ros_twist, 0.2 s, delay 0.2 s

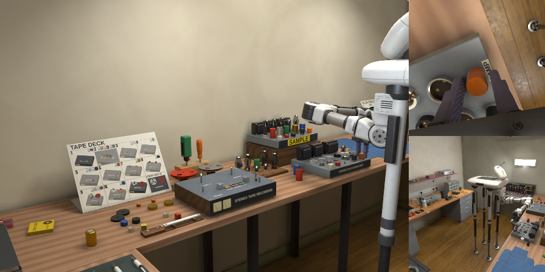R 547 -335 76, 0 0 -100, -98 20 0, 35. Base. Camera -560 1444 610, 81 -55 -21, -57 -82 -3

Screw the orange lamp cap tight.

twist: {linear: {x: 0.002, y: 0.002, z: 0.002}, angular: {x: 0.01, y: 0.00, z: 1.96}}
gripper: {position: 0.035}
cmd_vel: {linear: {x: 0.000, y: 0.000}, angular: {z: 0.00}}
